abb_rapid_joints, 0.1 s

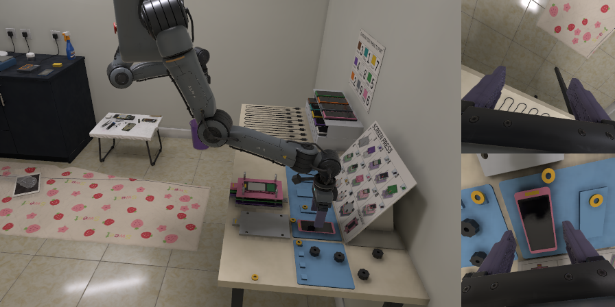R joints 17 8 23 63 0 -82 -5, 487 -450 62, 0 0 -100, 34 94 0, 72. L joints -32 -1 9 134 16 -102 -23, 239 311 195, 0 0 -100, 0 100 0, 94. Torso joints 620. Base. Camera -54 -1219 828, 24 82 -52, 96 -27 3
T_ROB_R: MoveAbsJ [17.2,7.7,23.3,63.2,0.4,-82.2,-4.8], vmax, fine, tool0;
T_ROB_R: g_MoveTo 71.6;
T_ROB_L: MoveAbsJ [-31.7,-1.3,8.6,133.6,15.7,-102.5,-23.3], vmax, fine, tool0;
T_ROB_L: g_MoveTo 94.0;
Set_torso [619.9];
Set_base [0.0,0.0,0.0];

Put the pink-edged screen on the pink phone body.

T_ROB_R: MoveAbsJ [19.3,8.5,22.9,55.9,0.3,-77.0,-4.8], vmax, fine, tool0;
Set_base [0.1,0.2,0.0];
